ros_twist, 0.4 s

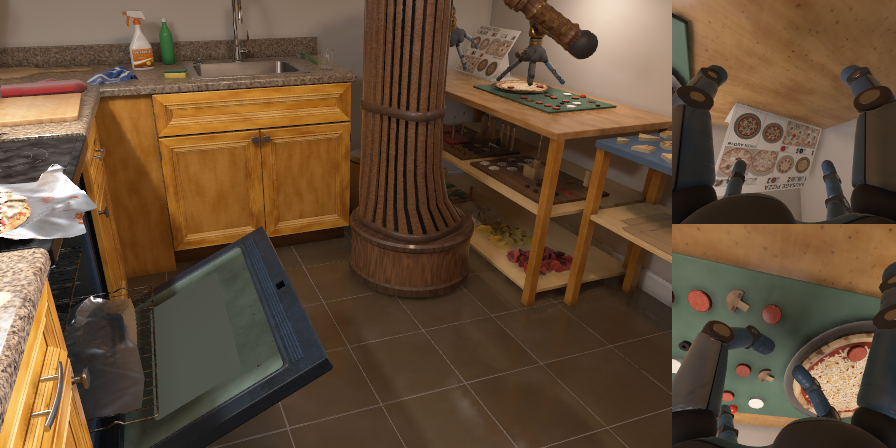R 593 -192 871, 2 1 -100, 85 52 2, 41, tips 0 -31 163, 145 0 158, 0 30 163, -146 0 157. L 686 302 946, 58 10 -81, -68 60 -42, 195, tips 0 110 179, 110 0 179, 0 -110 179, -110 0 179. Base. Camera -1848 -1466 1353, 61 66 -43, 74 -68 0

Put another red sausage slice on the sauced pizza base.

right_twist: {linear: {x: -0.105, y: -0.020, z: -0.049}, angular: {x: -0.01, y: 0.01, z: -0.08}}
right_gripper: {position: 0.042}
right_thumb: {thumb_x: 0.000, thumb_y: 0.000, thumb_z: 0.000}
right_index: {index_x: 0.000, index_y: 0.000, index_z: 0.000}
right_middle: {middle_x: 0.000, middle_y: 0.000, middle_z: 0.000}
right_ring: {ring_x: 0.000, ring_y: 0.000, ring_z: 0.000}
left_twist: {linear: {x: 0.000, y: -0.001, z: 0.000}, angular: {x: 0.00, y: 0.00, z: 0.00}}
left_gripper: {position: 0.195}
left_thumb: {thumb_x: 0.000, thumb_y: 0.000, thumb_z: 0.000}
left_index: {index_x: 0.000, index_y: 0.000, index_z: 0.000}
left_middle: {middle_x: 0.000, middle_y: 0.000, middle_z: 0.000}
left_ring: {ring_x: 0.000, ring_y: 0.000, ring_z: 0.000}
cmd_vel: {linear: {x: 0.000, y: 0.000}, angular: {z: 0.000}}
